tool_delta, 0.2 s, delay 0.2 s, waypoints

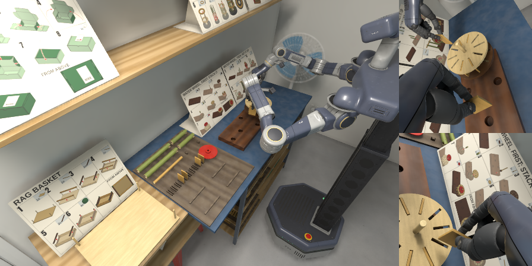R 352 778 1302, -3 100 -1, -97 -3 -23, 0, tips 15 38 124, 17 54 126, 6 44 69, -10 41 61, -21 40 56. L 281 752 1034, 0 100 0, -39 0 -92, 0, tips 15 -39 125, 16 -55 126, 7 -44 68, -10 -41 61, -22 -40 55. Base. Camera 990, -2 67 74, 100 2 0

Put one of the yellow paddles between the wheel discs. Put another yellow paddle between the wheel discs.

R499501528497500502500t501505499i501495498m500500501r500500500l501500500 L499500500500500501500t500493498i501507498m500500501r500501501l500500500 B500500500
